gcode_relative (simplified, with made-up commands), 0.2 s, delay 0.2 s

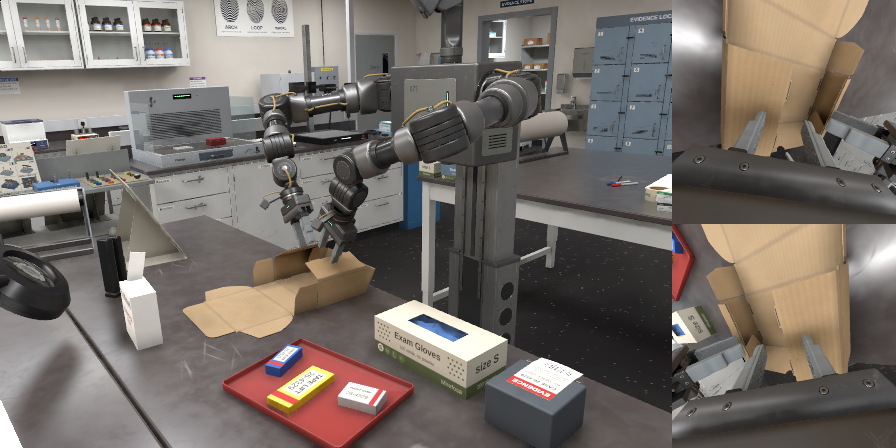R 499 -94 124, -2 50 -87, 1 -87 -50, 50. L 493 15 123, 2 -49 -87, 5 -87 49, 50. Base. Camera 1174 1160 582, -50 -82 -28, -84 53 -4

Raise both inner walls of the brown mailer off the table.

T1 G91 G1 X1.0 Y-8.6 Z19.8 A-1.2 B2.7 C-7.4 S50.5
T2 G91 G1 X-0.6 Y8.2 Z15.6 A2.8 B2.1 C7.3 S50.5
